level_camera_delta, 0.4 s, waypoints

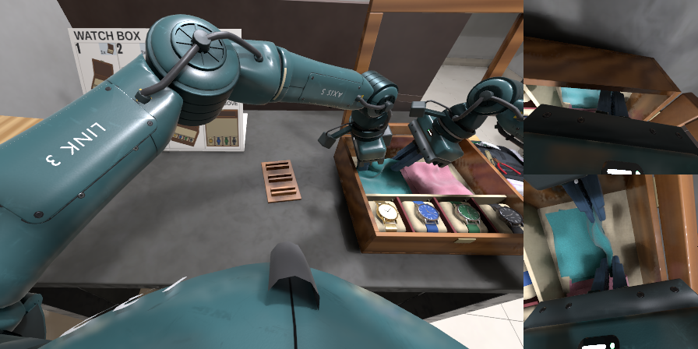R 332 394 380, -35 93 13, 2 -13 99, 8. L 248 393 377, 29 95 12, 3 -14 99, 3. Base. Head 6 49. Camera 435, 0 75 66, 100 0 0

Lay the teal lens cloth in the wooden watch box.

R500508504505500500497 L500508504505500499502 B500500500 E500500
